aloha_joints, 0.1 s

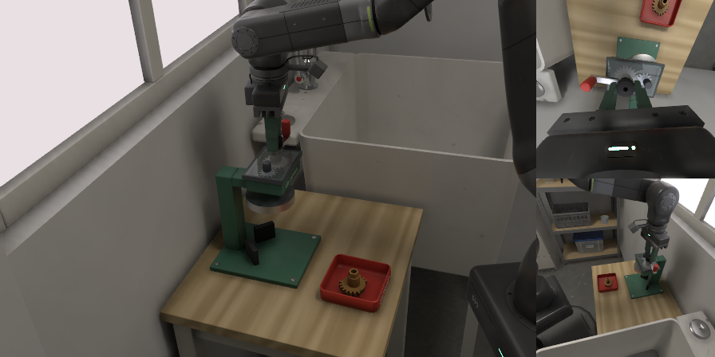R joints 22 31 71 0 77 170, 516 -261 250, 0 -1 -100, 21 98 -1, 30. Torso joints 344. Camera 544 700 761, -1 -85 -53, -100 5 -7
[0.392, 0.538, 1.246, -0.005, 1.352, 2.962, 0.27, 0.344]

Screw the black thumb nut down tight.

[0.391, 0.537, 1.248, -0.005, 1.353, 2.967, 0.36, 0.344]
